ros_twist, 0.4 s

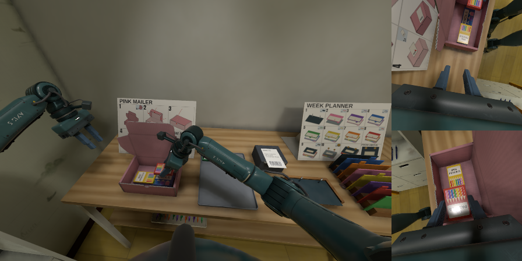R 472 93 109, 9 54 -84, 99 -16 0, 51. L 537 356 208, -5 -34 -94, -99 16 0, 32. Base. Head -4 38. Camera 116 -6 571, 79 -6 -61, -7 -100 0

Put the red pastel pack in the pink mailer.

right_twist: {linear: {x: 0.010, y: 0.025, z: 0.000}, angular: {x: 0.00, y: 0.00, z: 0.00}}
right_gripper: {position: 0.044}
left_twist: {linear: {x: 0.000, y: 0.000, z: 0.000}, angular: {x: 0.00, y: 0.00, z: 0.00}}
left_gripper: {position: 0.032}
cmd_vel: {linear: {x: 0.000, y: 0.000}, angular: {z: 0.000}}
head: {pan: 0.00, tilt: 0.00}
